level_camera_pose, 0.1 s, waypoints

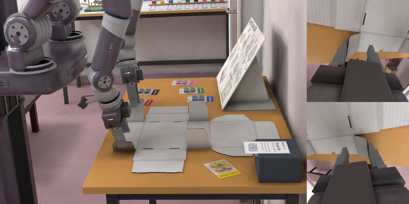R -123 591 1409, 19 93 31, -9 33 -94, 52. L -97 590 1693, 12 93 -34, -8 -33 -94, 52. Base. Camera 652, -2 33 94, 100 5 0
R469648602519593531491533406052 L476647673512593466492467406052 B500500500

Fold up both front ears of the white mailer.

R469644611512594533492534406052 L476644664505594465491466406052 B500501500
